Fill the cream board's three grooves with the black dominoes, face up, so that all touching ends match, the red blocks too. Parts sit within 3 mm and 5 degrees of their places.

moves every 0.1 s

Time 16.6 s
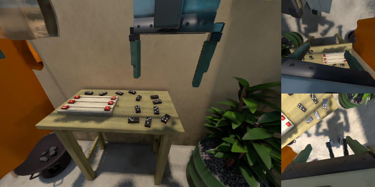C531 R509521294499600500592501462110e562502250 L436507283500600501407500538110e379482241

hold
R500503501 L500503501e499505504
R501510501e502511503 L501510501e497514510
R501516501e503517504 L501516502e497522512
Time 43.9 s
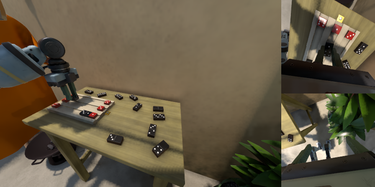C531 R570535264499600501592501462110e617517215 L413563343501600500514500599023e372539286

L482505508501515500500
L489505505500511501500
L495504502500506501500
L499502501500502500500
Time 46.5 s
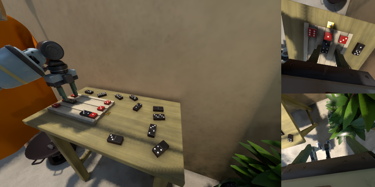C531 R570535264500600501592501462110e617517215 L408565350502600501532499595044e372539287

L511498544
L513502549500502501500
L513503546
L510504536501502501500
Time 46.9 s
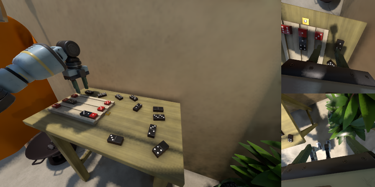C531 R570536264500600500592501462110e617517215 L413565369501600500534499594044e390536300

L506505525
L503505515501501500500
hold
hold
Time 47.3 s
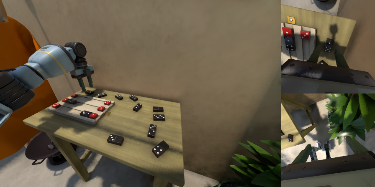C531 R570536264500600501592501462110e617517215 L415567376501600501536499593044e399535304

hold
L500509501
L499517502
L499516502
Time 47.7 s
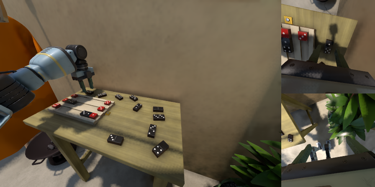C531 R570536264499600501592501462110e617517215 L414571377501600501536499593044e398537304

L500510501
hold
hold
L500500500
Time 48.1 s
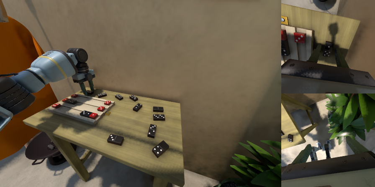C531 R570536264499600501592501462110e617517215 L414573377501600501536499593044e397538304

L500500500500500500460
L500501500500500500460
L500500500500500500465
hold
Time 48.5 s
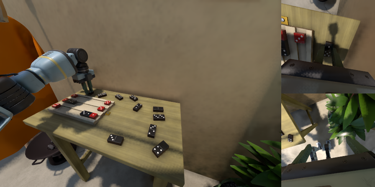C531 R570536264499600501592501462110e617517215 L414573377501600501536499593023e397539304

hold
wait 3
L500491500
L501481499
L505475495e502487499
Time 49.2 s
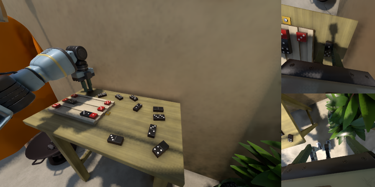C531 R570536264499600500592501462110e617517215 L414571377501600501536499593023e398537304

L510477490500499500500e498488499
L518486483e490496495
L524496476500499500500
L529500470499499500500
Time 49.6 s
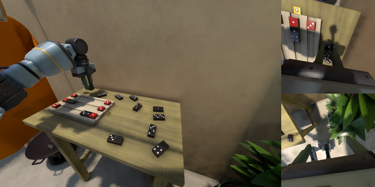C531 R570535264499600500592501462110e617517215 L422563370501600502534498594023e394534302

L532500467499498500500
L534501466
L534501466e494502497
L530502469499499500500
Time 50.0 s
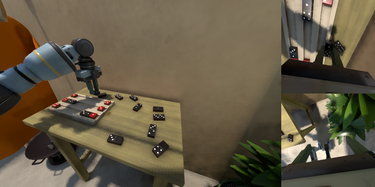C531 R570535264499600500592501462110e617517215 L434563357500600501533499594023e390537300

L526503474
L520506481500499499500
L513506487500499499500
L506504494
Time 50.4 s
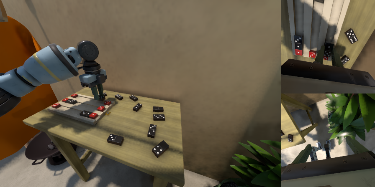C531 R570536264499600500592501462110e617517215 L444565347500600501531499595023e390538300

hold
hold
hold
L500503500500500500504
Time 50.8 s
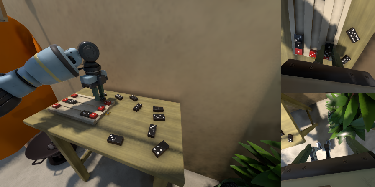C531 R570535264499600501592501462110e617517215 L445566346501600501531499595023e390538300

L500506500
L500508500
L501508500
L502507500
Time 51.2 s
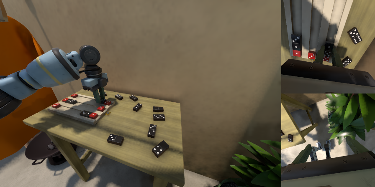C531 R570535264499600501592501462110e617517215 L446569346501600501531499595023e389540300

L502506500
hold
hold
hold
L500500499500500500510
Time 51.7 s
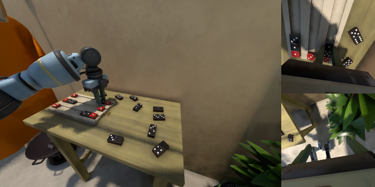C531 R570535264499600501592501462110e617517215 L446570347500600501531499595023e389540300

L501500499500500500509
L500500500
hold
L500496500
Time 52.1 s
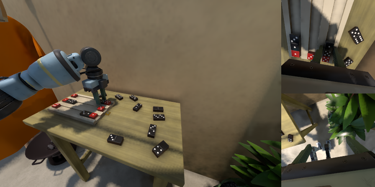C531 R570535264499600501592501462110e617517215 L446570346500600501531499595032e389540300

L500488500
L506485502500504500512
L518489505501510501500e517490508
L532494510502513502500e527483511
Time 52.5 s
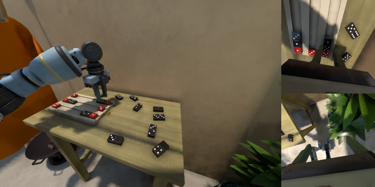C531 R570535264500600501592501462110e617517215 L448566347500600501535499594032e393538302

L544498513502514503500e537485513
L551499515503515503500e548491516
L552501516503515504500e551494513
L550502515502515504500e551494509
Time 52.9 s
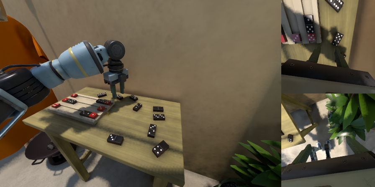C531 R570535264500600500592501462110e617517215 L470565354496600505557498582044e413532308

L545502513502515503500e548496506
L536504510502513502500e538497503
L525505507502510502500
L513504504501506501500
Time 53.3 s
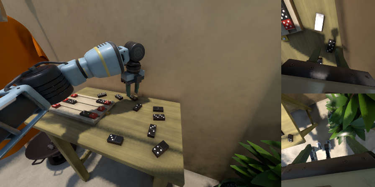C531 R570535264499600501592501462110e617517215 L486566358493599509572499570044e430531310

L505503502
hold
hold
L500508500
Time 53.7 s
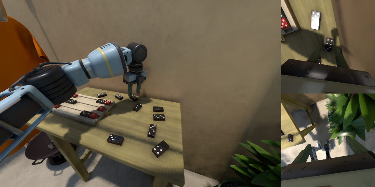C531 R570535264499600501592501462110e617517215 L487567359493599509573499568044e431531310

L500515501
L499515501
L500510500
L500505500
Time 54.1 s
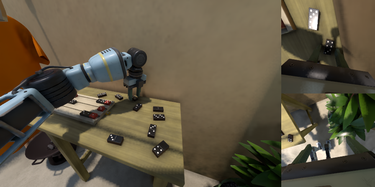C531 R570535264499600501592501462110e617517215 L487572359493599509573499568044e430534310

hold
hold
L500500500500500500460
L500500500500500500460
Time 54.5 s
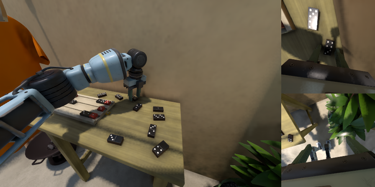C531 R570535264499600501592501462110e617517215 L487573359493599509573499568037e430534310

L500501500500500500463
hold
hold
hold
L500491500
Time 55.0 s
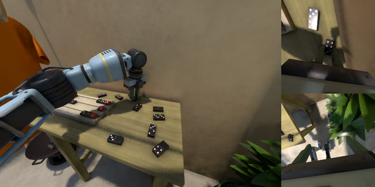C531 R570535264499600501592501462110e617517215 L487573359493599509573499568023e430535311

L500481499
L495476496501497499500
L487478493501493499500
L476486488500491500500
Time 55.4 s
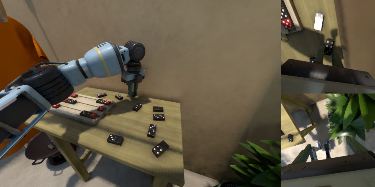C531 R570535264499600501592501462110e617517215 L484564358493599510570498572023e428531310

L467495483499491500500e464497497
L460499479499491500500
L456499477499491500500
L456500477499491500500
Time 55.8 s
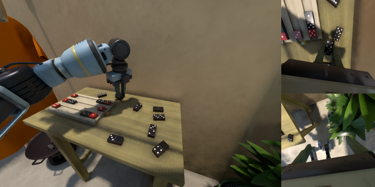C531 R570535264499600501592501462110e617517215 L471563350492599508561498579023e410531307

L456500476499491500500
L455499476499491501500
L455500476499491501500
L456500477500491501500e459503478
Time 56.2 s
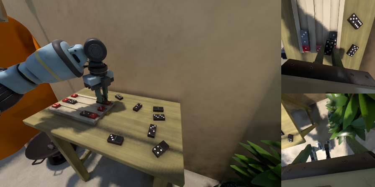C531 R570535264499600501592501462110e617517215 L449563338491599506548499588023e391534300

L456500477500491500500e460502475
L460500478499491500500
L465502481499491500500
L475505487500493501500
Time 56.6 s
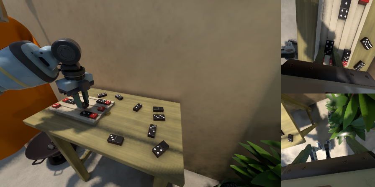C531 R570536264499600501592501462110e618517215 L434564330490599505537499593023e376536290

L484506492500495501500
L493504496
L498501499
hold
hold
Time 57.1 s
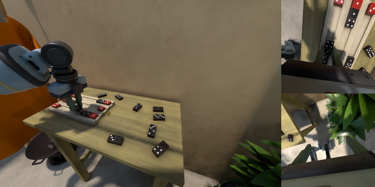C531 R570536264499600501592501462110e617517215 L428565327489599504531499595023e372538287

L500504500500499499504
L500508500
L500510500
L501509500
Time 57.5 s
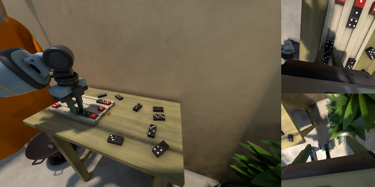C531 R570536264499600501592501462110e617517215 L428568327490599504530499595023e371539286

L502507500
L502505499
hold
hold
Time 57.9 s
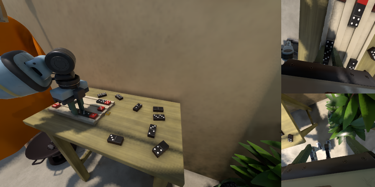C531 R570536264499600501592501462110e617517215 L428570326490599504530499595023e371539286

L500500500499500500510
L500500500499500500509
hold
hold
L500499500
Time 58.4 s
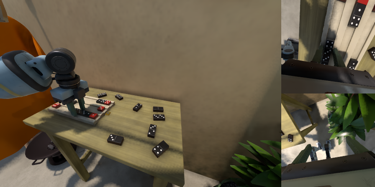C531 R570536264499600501592501462110e617517215 L428570326490599504530500595032e371539286

L500492500
L502485501500501500512
L513487503499508500500
L525492505498516500500
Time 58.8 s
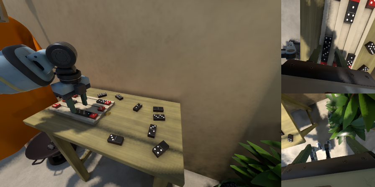C531 R570536264500600501592501462110e618517215 L432566327490599503538501592044e374538289

L538497507498519499500e525491520
L547499509498519498500
L552500510498520498500
L553501510498520497500
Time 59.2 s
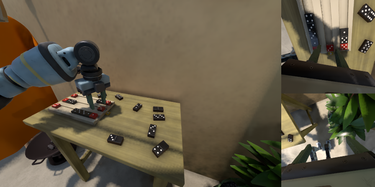C531 R570536264500600500592501462110e617517215 L452565331493600503564502577044e388535299

L553501510498519497500
L553500510498519497500
L552500509499519498500e544494515
L551500509499519498500
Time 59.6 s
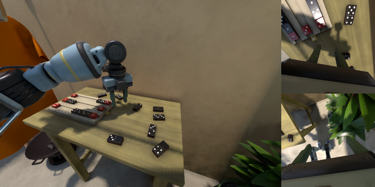C531 R570535264500600500592501462110e617517215 L475564336497600501583502555044e407533307

L548500509499520497500
L541501508500520497500
L530500506500519498500
L519499504500519499500
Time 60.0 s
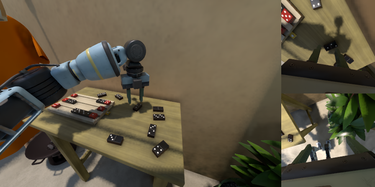C531 R570535264500600500592501462110e617517215 L490564339500600500595500532044e423533310

L509500502500522499500
L502500500500525500500e502499500
L499500500500528500500
L500500500500530500500
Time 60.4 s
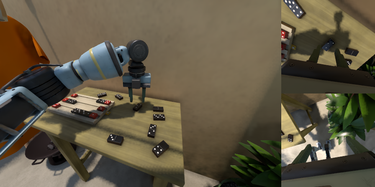C531 R570535264499600501592501462110e617517215 L492564339501600500599499490044e425533310

L500501500500529500500
L500501500500527500500e497499499
L499503500500524500500
L500506500500520500500
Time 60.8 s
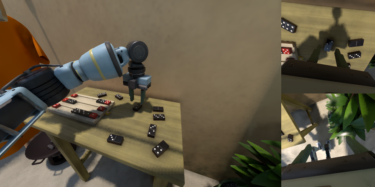C531 R570535264499600501592501462110e617517215 L492565339500600501590500456044e425533310

L500506500500511500500
hold
hold
hold
L501508500500500499500
